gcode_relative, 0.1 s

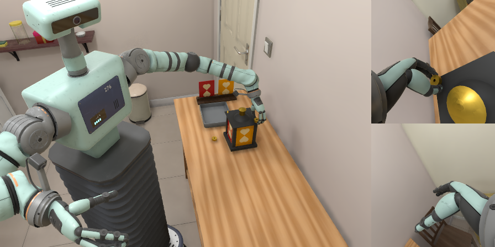R 446 -341 582, 61 75 -27, 77 -63 0, 81, tips 13 -10 103, 18 89 104, 3 90 105. L 464 530 177, -2 1 -100, -86 51 2, 21, tips 13 -23 104, 20 -58 105, 5 -57 105. Base. Camera 709 -501 1008, -41 65 -63, 87 49 -6

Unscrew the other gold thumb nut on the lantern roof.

T1 G91 G1 X-0.3 Y0.4 Z0.0
T2 G91 G1 X0.2 Y0.4 Z-0.8 A-0.1 B0.1 C8.4 S6.5
